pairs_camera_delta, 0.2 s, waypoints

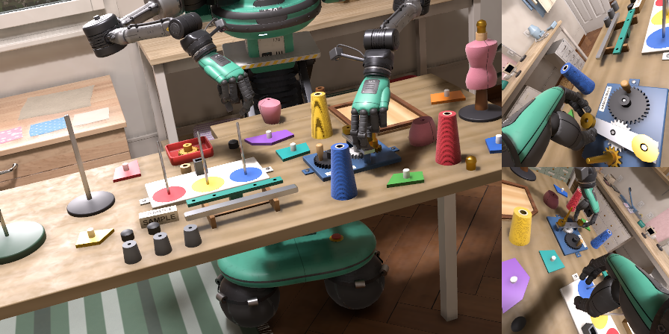R -33 -140 1571, 14 89 42, 77 17 -61, 30, tips 15 24 125, 24 69 125, 6 69 126, -10 40 66, -22 39 60. L 254 -60 1479, 13 90 42, 43 -44 79, 29, tips 17 -26 124, 24 -70 125, 6 -70 125, -10 -43 56, -22 -42 51. Camera 671, -14 -90 -42

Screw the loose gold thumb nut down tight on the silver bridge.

R: position x=+0 y=+0 z=+0 grip=+1 thumb thumb_x=+0 thumb_y=+0 thumb_z=+0 middle middle_x=+0 middle_y=+0 middle_z=+0 ring ring_x=+0 ring_y=+0 ring_z=+0 little little_x=+0 little_y=+0 little_z=+0 | L: position x=-1 y=+0 z=+0 rotation rx=-2.8 ry=-19.7 rz=-9.4 grip=+1 thumb thumb_x=-1 thumb_y=+2 thumb_z=+0 index index_x=+0 index_y=-1 index_z=+0 middle middle_x=+0 middle_y=+0 middle_z=+1 ring ring_x=+0 ring_y=+0 ring_z=+3 little little_x=+1 little_y=+2 little_z=+2
